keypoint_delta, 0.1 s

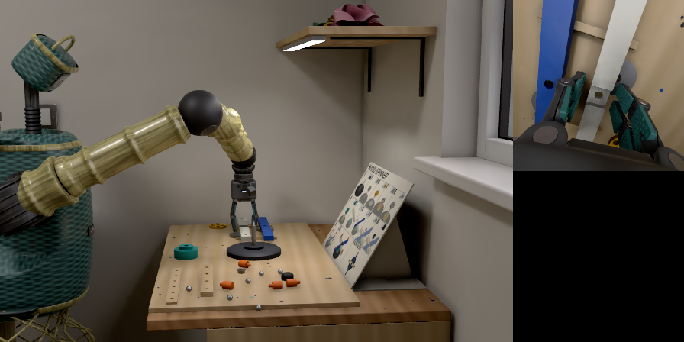R -43 477 2111, 0 100 0, -100 0 -7, 50. Camera 519, 0 14 99, 100 1 0

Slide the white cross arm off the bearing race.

R500500500473501498527500502
